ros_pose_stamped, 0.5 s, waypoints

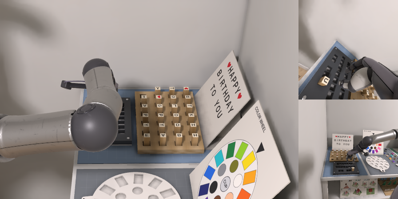R 439 -86 79, -2 -1 -100, 80 60 -2, 14, tips 13 21 105, 13 58 106, 5 37 60, -8 34 55. Base. Camera -194 -986 927, 53 60 -60, 77 -64 4
pose: {position: {x: 0.4390, y: -0.0855, z: 0.0792}, orientation: {x: -0.446, y: -0.895, z: 0.011, w: 0.006}}
gripper: {position: 0.0139}
thumb: {thumb_x: 0.0132, thumb_y: 0.0210, thumb_z: 0.1045}
index: {index_x: 0.0129, index_y: 0.0583, index_z: 0.1056}
middle: {middle_x: 0.0054, middle_y: 0.0368, middle_z: 0.0604}
ring: {ring_x: -0.0084, ring_y: 0.0336, ring_z: 0.0547}
base: {forward: 0.0000, left: 0.0000, turn_left: 0.000}

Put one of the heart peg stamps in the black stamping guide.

pose: {position: {x: 0.5622, y: -0.0972, z: 0.0789}, orientation: {x: -0.777, y: -0.630, z: 0.000, w: 0.003}}
gripper: {position: 0.0140}
thumb: {thumb_x: 0.0134, thumb_y: 0.0208, thumb_z: 0.1045}
index: {index_x: 0.0129, index_y: 0.0582, index_z: 0.1055}
middle: {middle_x: 0.0054, middle_y: 0.0367, middle_z: 0.0615}
base: {forward: 0.0001, left: 0.0000, turn_left: 0.000}
